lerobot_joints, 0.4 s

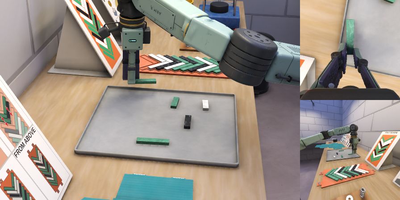R joints -43 106 80 85 74 98 -58, 784 -20 61, 3 -5 -100, -24 97 -5, 14. Torso joints 542. Base. Camera 564 1111 586, 13 -88 -46, -99 -15 1
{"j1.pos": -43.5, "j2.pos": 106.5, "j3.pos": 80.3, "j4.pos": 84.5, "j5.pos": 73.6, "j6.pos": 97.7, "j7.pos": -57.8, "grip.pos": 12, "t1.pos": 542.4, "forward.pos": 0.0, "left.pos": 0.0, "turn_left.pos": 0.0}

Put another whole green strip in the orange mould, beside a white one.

{"j1.pos": -33.0, "j2.pos": 107.9, "j3.pos": 82.8, "j4.pos": 85.1, "j5.pos": 74.0, "j6.pos": 93.0, "j7.pos": -87.7, "grip.pos": 0, "t1.pos": 544.4, "forward.pos": 0.0, "left.pos": 0.0, "turn_left.pos": 0.0}
